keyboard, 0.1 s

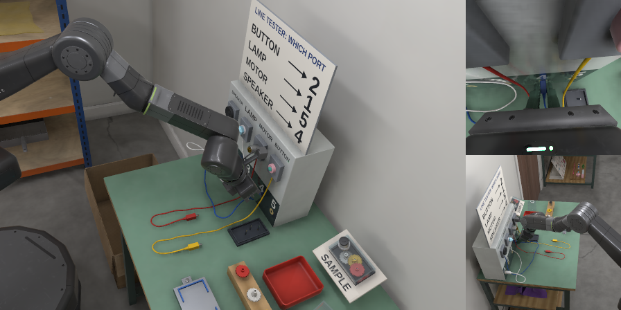R 165 817 740, 52 81 26, 46 0 -89, 13. Base. Camera 1635, 9 67 73, 99 -13 0

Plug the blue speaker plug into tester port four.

> z17
